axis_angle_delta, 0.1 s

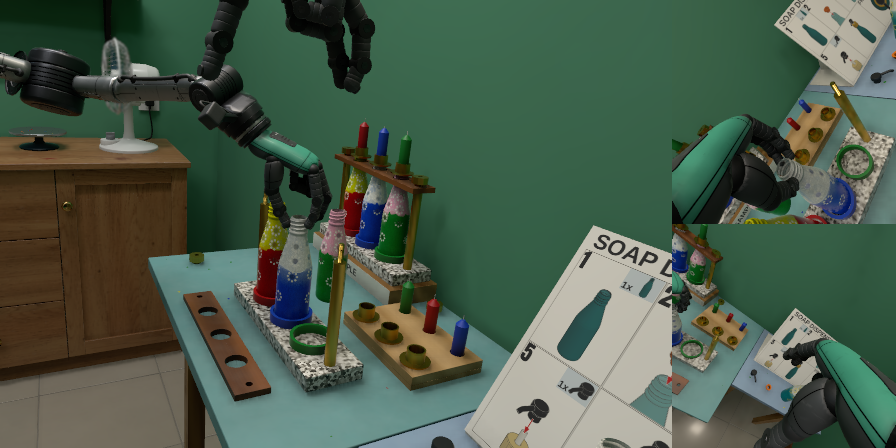R 472 -302 419, 0 1 -100, 100 0 0, 96, tips 15 -12 123, 24 105 124, 6 106 125, -10 40 66, -21 39 59. L 614 -30 195, 14 -6 -99, -86 49 -15, 20, tips 14 -29 124, 23 -63 125, 6 -64 126, -10 -43 56, -22 -42 51. Base. Camera 315 -714 435, 45 84 -31, 89 -44 9

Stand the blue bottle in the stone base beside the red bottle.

right position: 0.0 0.0 0.0; thumb: 0.0 0.0 0.0; index: -0.1 0.0 0.0; middle: 0.0 0.0 0.0; ring: 0.0 0.0 -0.1; little: -0.1 0.0 0.1
left position: 0.0 0.0 0.1; gripper: 2.0; thumb: 0.0 0.1 0.0; index: 0.0 -0.1 0.0; middle: 0.0 -0.1 0.0; ring: 0.0 0.0 0.0; little: 0.1 0.0 0.1
